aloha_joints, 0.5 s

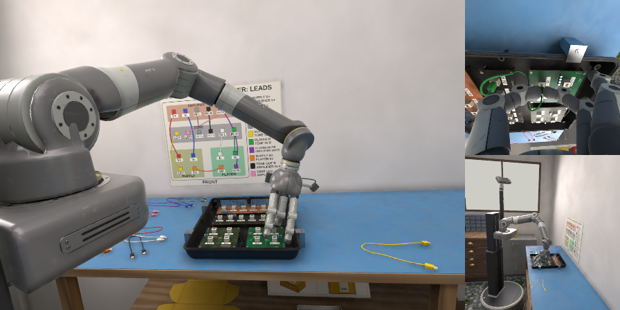R joints -14 73 -53 85 -91 -86 -54, 595 -142 57, -17 22 -96, -92 -39 8, 1, tips 0 -14 158, 30 94 176, 0 11 161, -30 95 176. Torso joints 892. Base. Camera -128 -424 437, 85 50 -19, 49 -87 -8
[-0.251, 1.278, -0.921, 1.486, -1.582, -1.505, -0.948, 0.01, 0.000, -0.014, 0.158, 0.030, 0.094, 0.176, 0.000, 0.011, 0.161, -0.030, 0.095, 0.176, 0.892, 0.000, 0.000, 0.000]

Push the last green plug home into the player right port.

[-0.251, 1.284, -0.918, 1.486, -1.579, -1.498, -0.953, 0.00, 0.000, -0.009, 0.154, 0.030, 0.094, 0.176, 0.000, 0.002, 0.156, -0.030, 0.095, 0.176, 0.892, 0.000, 0.000, 0.000]
